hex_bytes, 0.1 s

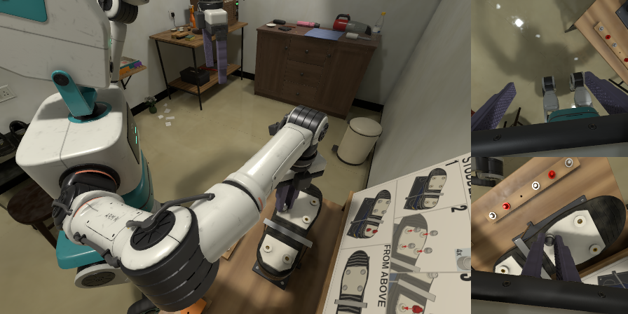R 129 489 319, 0 100 0, 95 0 31, 18. L -64 273 677, 0 100 0, 36 0 -93, 128. Base. Camera 660, 0 70 72, 100 0 0

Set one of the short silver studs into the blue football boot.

8017FF8007E97F296FEB4800800800800800800000800800800
